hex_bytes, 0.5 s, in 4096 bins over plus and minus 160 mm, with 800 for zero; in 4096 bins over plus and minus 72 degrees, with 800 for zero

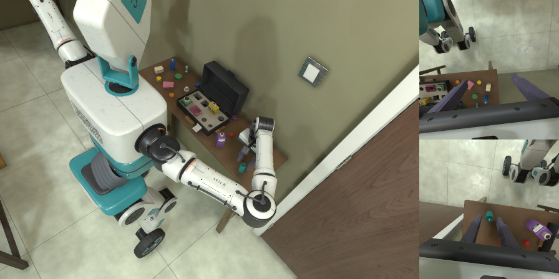R 280 910 539, 0 100 0, -66 0 75, 45. L -272 718 1059, 0 100 0, -70 0 71, 128. Base. Camera 980, 11 81 58, 99 -14 0

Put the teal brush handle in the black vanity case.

7FE80191B800800800A6D800800800800800800000800800800
